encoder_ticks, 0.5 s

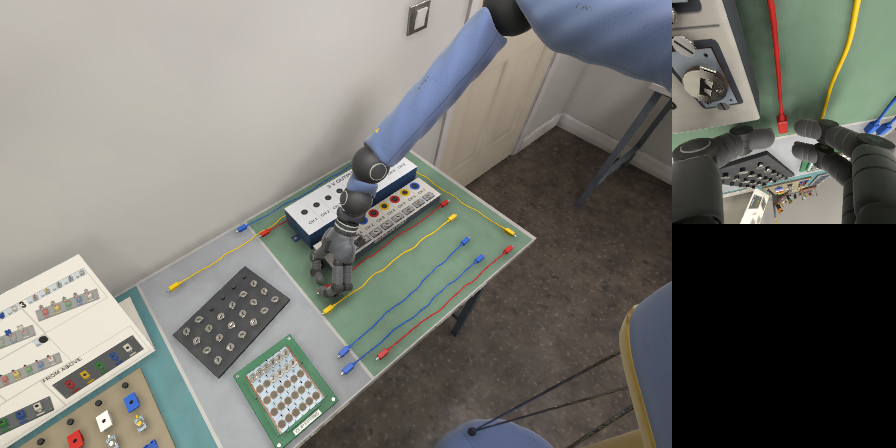R joints 69 65 -113 102 -20 2 -12, 662 -345 21, 26 51 -82, -68 70 22, 20, tips 0 -22 158, 15 21 160, -15 21 160. Torso joints 901. Base. Camera 494 119 921, 15 -60 -79, -98 -20 -4
2832,2789,757,3207,1826,2074,1910,20,0,-22,158,15,21,160,-15,21,160,901,0,0,2048

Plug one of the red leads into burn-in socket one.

2823,2784,758,3199,1834,2073,1912,20,0,-22,158,15,21,160,-15,20,160,901,0,0,2048
